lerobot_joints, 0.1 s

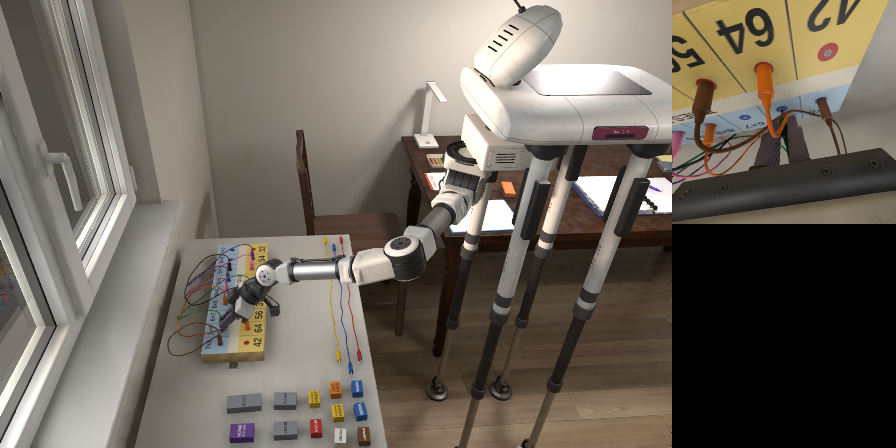R joints -57 85 107 78 -67 -37 -34, 936 182 833, 63 -1 -78, 2 100 0, 11. Torso joints 677. Base. Camera 735 1275 1907, -8 -82 -56, -100 8 2
{"j1.pos": -56.6, "j2.pos": 85.2, "j3.pos": 107.1, "j4.pos": 77.6, "j5.pos": -67.3, "j6.pos": -37.4, "j7.pos": -34.0, "grip.pos": 10, "t1.pos": 676.5, "forward.pos": 0.0, "left.pos": 0.0, "turn_left.pos": 0.0}

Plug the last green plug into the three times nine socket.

{"j1.pos": -56.4, "j2.pos": 84.6, "j3.pos": 107.3, "j4.pos": 77.2, "j5.pos": -66.8, "j6.pos": -37.1, "j7.pos": -34.2, "grip.pos": 0, "t1.pos": 676.4, "forward.pos": 0.0, "left.pos": 0.0, "turn_left.pos": 0.0}
